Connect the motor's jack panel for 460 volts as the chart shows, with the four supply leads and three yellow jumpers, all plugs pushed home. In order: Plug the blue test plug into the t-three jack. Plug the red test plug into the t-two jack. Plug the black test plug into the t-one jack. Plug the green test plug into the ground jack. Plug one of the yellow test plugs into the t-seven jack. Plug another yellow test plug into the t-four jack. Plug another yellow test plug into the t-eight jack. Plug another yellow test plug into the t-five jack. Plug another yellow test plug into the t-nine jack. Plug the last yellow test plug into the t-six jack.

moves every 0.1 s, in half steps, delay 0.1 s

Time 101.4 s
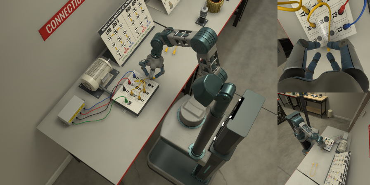C562 R504859469492598480522521595035t500473657i528500657m500527657r473500658e560756450

R502528562512490456500
R500522542510494468500
R498512522506496482500
R498504508504498492500
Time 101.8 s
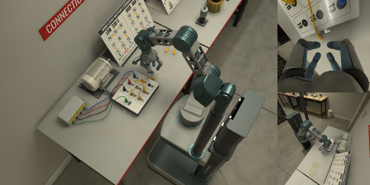C562 R506864482524596487520508598035t500473657i528500657m500527657r473500658e541763458

hold
R502500500
R502502498500498502500
R504508490494492510500
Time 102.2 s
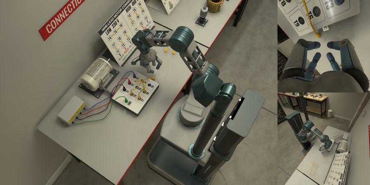C562 R506865483528595489519506598035t500473657i528500657m500527657r473500658e539764458

R508514480488486520500
R512526472484482526500
R512536470484482528500
R510544474488486522500
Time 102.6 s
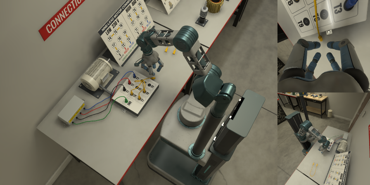C562 R507868480518597484509515599035t500473657i528500657m500527657r473500658e545763458

R506546478494490514500r501500499
R502530486t500503499i495500498m500495498r507500498
R498510492t500504500i496500500m500496500r505500500
R496500496t500504500i496500500m500496500
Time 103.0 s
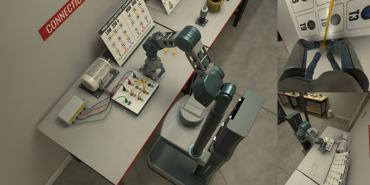C562 R508877475509598480500520598034t500474657i527500657m500526657r474500657e547764459

R496500496i497500501m500498501
R496500498t500502499i496500498m500496498r505500498
Rt500506497i489500495m500489495r512500494
Rt500510496i483500492m500483492r518500491
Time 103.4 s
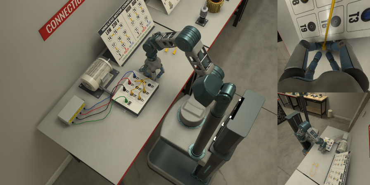C562 R508877474508598480500520598025t500479656i523500657m500522657r479500657e547764458

Rt500508497i488500495m500488495r512500494
Rt500503499i495500498m500499500r501500500
Rt500501499i497500499m500504502r496500502
hold
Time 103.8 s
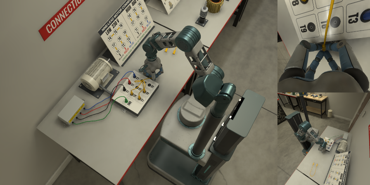C562 R508877474508598480500520598012t500481656i520500656m500512653r490500652e547764458

Rr498500501
hold
R502496502498500500500t500503499i494500497m500499499r502500499
R512480510498502502500t500505498i491500496m500496498r505500498
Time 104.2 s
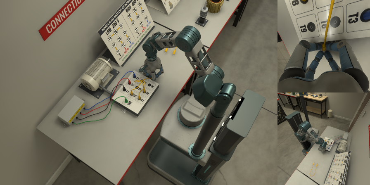C562 R508877474508598480500520598016t500480656i521500656m500515654r487500654e547764458

R518460516496504508500t500506498i490500496m500495498
R512438510490508520500
R504424498484510532500t500507497i489500495m500495498r504500498
R508416488478510540500t500509496i486499493m500493496r507500496
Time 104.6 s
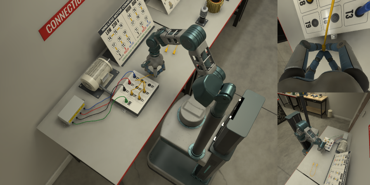C562 R510869476501597476501524597013t500480656i520500656m500512653r490500653e554761458

R512420478476510544500t500510495i483499491m500490494r509500494e578488492
R488448466474508544500t500512494i481499489m500488493r512500493e552504504
R458478452474508542500t500513493i478499488m500486492r513500492
R432506446478506534500t500515492i476499486m500484490r515500490
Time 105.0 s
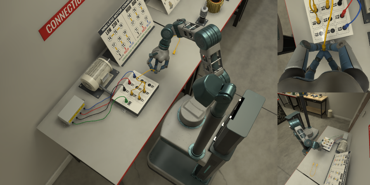C562 R509853471470588463498538593010t500481655i519500656m500511652r491500652e569758456

R424524446482506528500i476499486r515500490
R420534448486504524500i476499486
R424538454488504520500i476499486
R436534462492502514500
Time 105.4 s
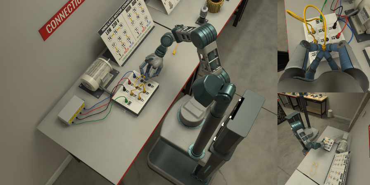C562 R496855462453576455493548588009t500482655i519500656m500510652r492500651e564762461

R454526474494502510500
R476514486
Rt500515492i475500485m500484490r515500490
R498502498t500510495i482500490m500491495r509500495
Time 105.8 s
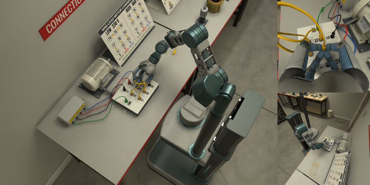C562 R483862455446569452490552585009t500482655i519500656m500510652r492500651e556766464

Rt500509496i483500491m500492496r508500496
hold
Rm500491495
R500502498
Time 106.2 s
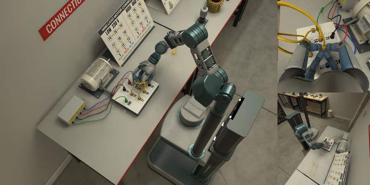C562 R483862455445568452490552585010t500481655i519500656m500511653r491500652e556766464

R498510498500498502500
R498514498
R500512500
R500510500
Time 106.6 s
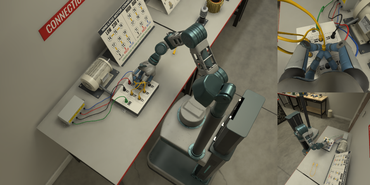C562 R483864454445568451488552585011t500481655i519500656m500511653r491500652e555767465

R500508500
R500508500e504510498
R502506502e506510498
R504504502e504504500
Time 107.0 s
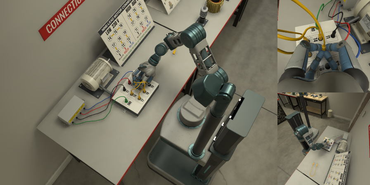C562 R482866454445568451489552585011t500481655i519500656m500511653r491500652e555769466

Re502500500
hold
Rt500506498i490500496m500498499r502500499
R502500500
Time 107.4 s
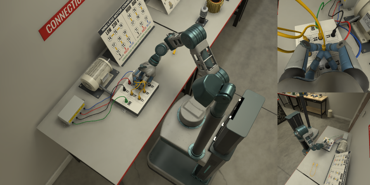C562 R483866455445568451489552585011t500481655i519500656m500511653r491500652e555769466

R502504500502500498500t500508497i486500493m500494497r505500497
R502508502504500496500t500509496i484500492m500492496r507500496
R502512502508500490500
R500514502514500484500t500511495i483500491m500491495r509500495
